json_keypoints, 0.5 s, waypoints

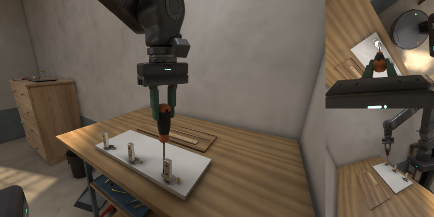R 473 -51 1003, 0 0 -100, -97 24 0, 31. Base. Camera 248 -323 1120, 61 74 -28, 77 -64 -1
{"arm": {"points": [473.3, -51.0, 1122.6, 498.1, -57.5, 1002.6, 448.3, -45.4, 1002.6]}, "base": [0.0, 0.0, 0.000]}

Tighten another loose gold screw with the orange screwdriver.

{"arm": {"points": [472.3, -49.9, 1121.1, 477.3, -70.9, 1001.1, 466.6, -29.7, 1001.0]}, "base": [-0.2, -0.1, 0.000]}
